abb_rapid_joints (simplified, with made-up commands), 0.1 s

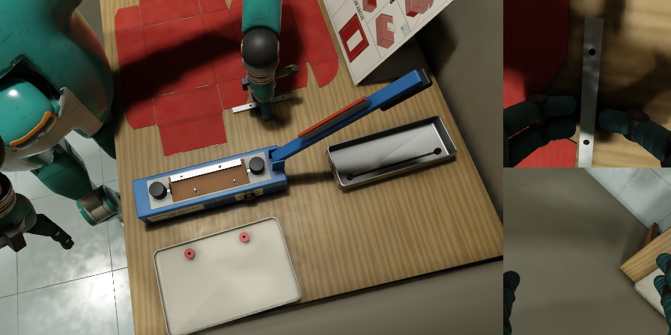R joints 121 41 -83 110 101 -107 -18, 391 -91 283, 20 -43 -88, -27 84 -48, 126, tips 0 -75 146, 12 74 147, -12 74 147. L joints 28 102 -54 126 -102 57 19, 254 436 3, -7 4 -100, 93 -36 -7, 18, tips 0 18 129, 12 -17 131, -12 -17 130. Torso joints 474. Base. Camera 643 172 829, -30 17 -94, 58 81 -5
T_ROB_R: MoveAbsJ [120.6,41.0,-83.2,110.2,101.1,-106.6,-17.6], v10, fine, tool0;
T_ROB_R: g_MoveTo 126.1;
T_ROB_R: Set_thumb [0.0,-74.9,145.6];
T_ROB_R: Set_index [11.5,73.6,146.7];
T_ROB_R: Set_middle [-11.5,73.6,146.7];
T_ROB_L: MoveAbsJ [28.0,102.2,-53.7,125.8,-101.5,57.4,19.0], v10, fine, tool0;
T_ROB_L: g_MoveTo 18.5;
T_ROB_L: Set_thumb [0.0,18.5,129.2];
T_ROB_L: Set_index [11.5,-17.2,130.7];
T_ROB_L: Set_middle [-11.5,-16.9,130.2];
Set_torso [474.2];
Set_base [0.0,0.0,0.0];

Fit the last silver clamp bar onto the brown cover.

T_ROB_L: MoveAbsJ [27.7,101.3,-54.0,125.3,-102.5,57.3,19.3], v40, fine, tool0;
T_ROB_L: g_MoveTo 18.9;
T_ROB_L: Set_thumb [0.0,19.4,130.0];
T_ROB_L: Set_index [11.5,-17.3,130.6];
T_ROB_L: Set_middle [-11.5,-16.8,130.0];
Set_base [-0.1,0.0,0.0];
